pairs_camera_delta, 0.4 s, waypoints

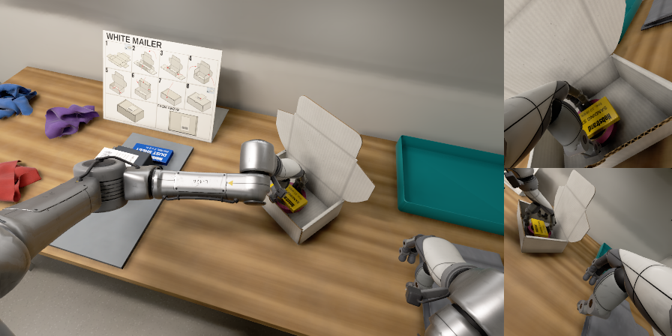R 321 210 627, -1 59 81, 21 -79 58, 40, tips 14 23 134, 25 79 135, 7 79 135, -11 43 71. L 100 74 890, -3 65 76, -79 45 -42, 68, tips 12 -9 134, 26 -94 135, 7 -93 135, -11 -43 71. Base. Camera 754, 3 -65 -76

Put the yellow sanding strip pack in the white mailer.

R: position x=+0 y=+0 z=+0 rotation rx=+0.0 ry=+0.0 rz=+0.0 grip=-1 thumb thumb_x=+0 thumb_y=+0 thumb_z=+0 index index_x=+0 index_y=+0 index_z=+0 middle middle_x=+0 middle_y=+0 middle_z=+0 ring ring_x=+0 ring_y=+0 ring_z=+0 | L: position x=-14 y=-42 z=-49 rotation rx=+0.1 ry=+0.6 rz=+0.1 grip=+1 thumb thumb_x=+0 thumb_y=+1 thumb_z=+0 index index_x=+0 index_y=-1 index_z=+0 middle middle_x=+0 middle_y=-1 middle_z=+0 ring ring_x=+0 ring_y=+0 ring_z=+0 | base forward=+0 left=+0 turn_left=+0.0
